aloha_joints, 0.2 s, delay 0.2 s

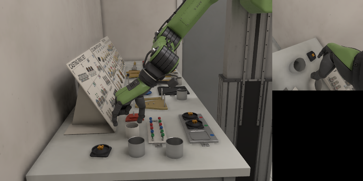R joints -3 42 93 -85 67, 388 -523 96, -19 -13 -97, 39 -92 5, 41, tips 15 8 125, 15 85 125, 6 44 74, -10 40 66. Torso joints 874. Base. Camera 1091 -408 406, -95 -11 -28, -11 99 -4
[-0.053, 0.727, 1.616, -1.490, 1.161, 0.43, 0.015, 0.008, 0.125, 0.015, 0.085, 0.125, 0.006, 0.044, 0.074, -0.010, 0.040, 0.066, 0.874, 0.000, 0.000, 0.000]

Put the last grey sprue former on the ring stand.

[0.291, 0.711, 1.090, -1.475, 1.331, 0.43, 0.015, 0.008, 0.125, 0.015, 0.086, 0.125, 0.006, 0.043, 0.075, -0.010, 0.040, 0.065, 0.874, 0.000, 0.000, 0.000]
